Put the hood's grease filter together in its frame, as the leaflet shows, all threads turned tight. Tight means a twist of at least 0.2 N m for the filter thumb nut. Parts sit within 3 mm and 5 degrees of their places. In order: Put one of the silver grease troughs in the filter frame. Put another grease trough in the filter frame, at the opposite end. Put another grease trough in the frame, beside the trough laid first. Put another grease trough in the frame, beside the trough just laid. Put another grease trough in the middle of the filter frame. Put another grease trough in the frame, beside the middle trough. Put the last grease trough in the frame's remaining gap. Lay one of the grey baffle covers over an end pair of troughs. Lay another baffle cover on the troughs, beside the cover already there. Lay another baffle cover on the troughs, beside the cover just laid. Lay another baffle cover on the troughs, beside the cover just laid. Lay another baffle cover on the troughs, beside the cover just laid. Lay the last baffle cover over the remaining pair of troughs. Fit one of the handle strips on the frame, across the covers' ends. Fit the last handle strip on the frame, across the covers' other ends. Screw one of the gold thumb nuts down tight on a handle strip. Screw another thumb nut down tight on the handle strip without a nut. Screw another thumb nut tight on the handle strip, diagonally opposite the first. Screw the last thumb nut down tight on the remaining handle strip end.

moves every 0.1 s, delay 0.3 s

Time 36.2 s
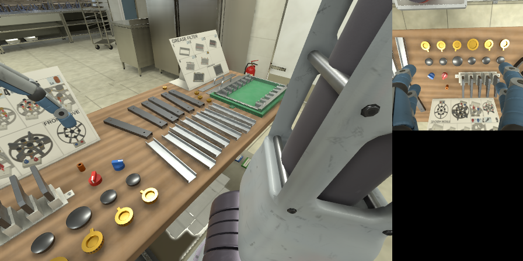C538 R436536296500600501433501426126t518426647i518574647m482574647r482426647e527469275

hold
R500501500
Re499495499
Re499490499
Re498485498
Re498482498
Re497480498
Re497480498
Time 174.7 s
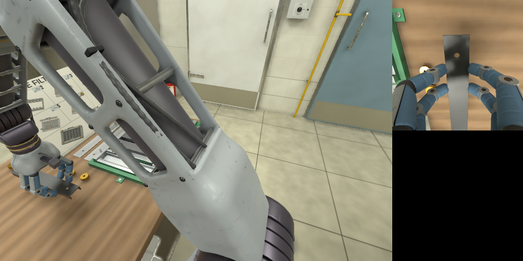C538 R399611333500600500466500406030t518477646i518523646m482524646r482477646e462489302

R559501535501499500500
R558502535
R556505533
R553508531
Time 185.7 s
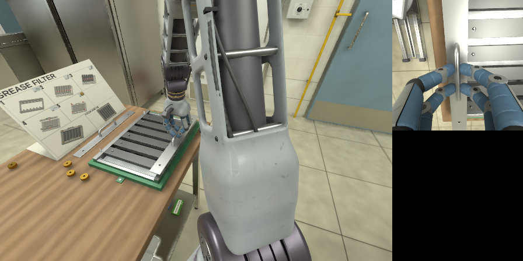C538 R482607388498600500406499535004t518490646i518510646m482510646r482490646e504480323

R500503500
R500503500
hold
hold
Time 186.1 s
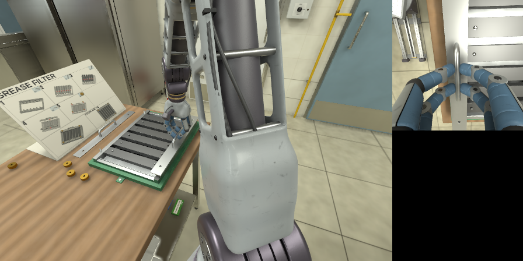C538 R483609388498600500406499535004t518490646i518510646m482510646r482490646e503481324

hold
R500494500
R499488499
R492484492
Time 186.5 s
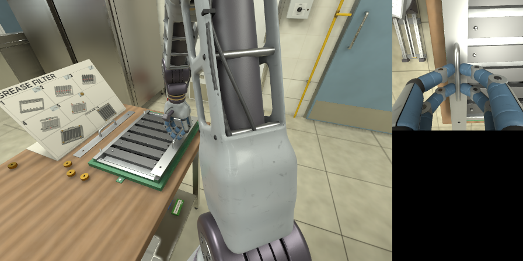C538 R483610388498600500406499535004t519490646i518510646m482510646r482490646e503481324

R482485484500499499500
R472490474
R468496470500499499500
R472499473
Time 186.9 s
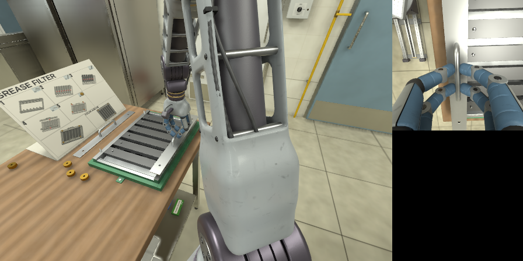C538 R481606387498600500406499535004t519490646i518510646m482510646r482490646e503480321

R480499481500499500500
R490498490
R496498497
hold
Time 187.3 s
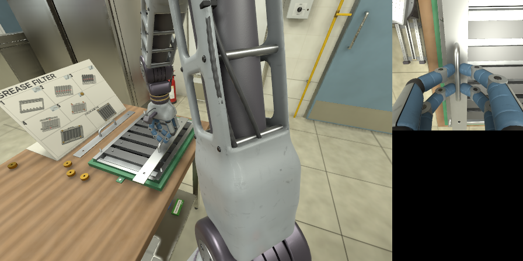C538 R470604377500600500406500534004t519490646i518510646m482510646r482490646e500478314

hold
hold
R506499506500501501500
R513500512500502502500
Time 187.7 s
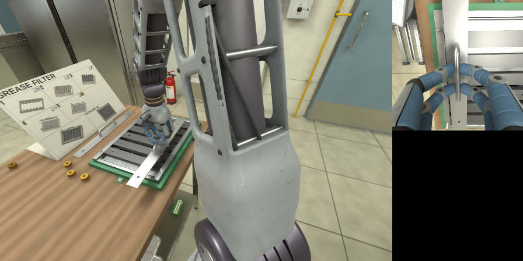C538 R467604374500600500406500534004t519490646i518510646m482510646r482490646e499477313

R520501518
R522500520
R523501521
R521502520
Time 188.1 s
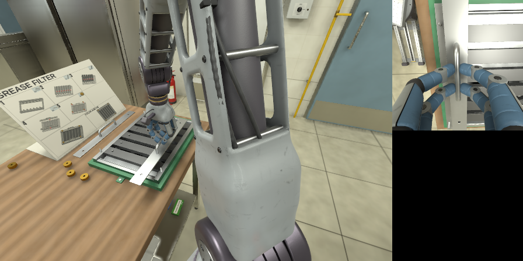C538 R470605377498600500406498535004t519490646i518510646m482510646r482490646e500478314

R517503517
R513503512
R509503507
R506503505
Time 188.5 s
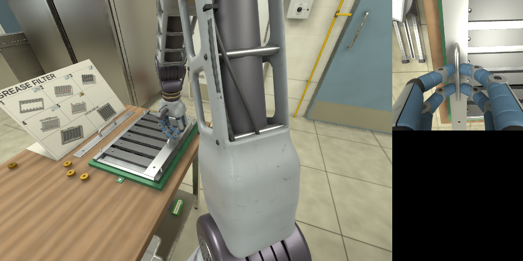C538 R479606385498600500406498535004t519490646i518510646m482510646r482490646e503479319

R503503503
R501503501
R499503499
R500502499
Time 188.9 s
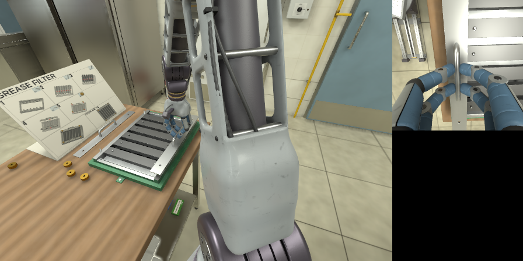C538 R483608388498600500406498535004t519490646i518510646m482510646r482490646e504480323

R500503500
R500502500
R500502500
hold
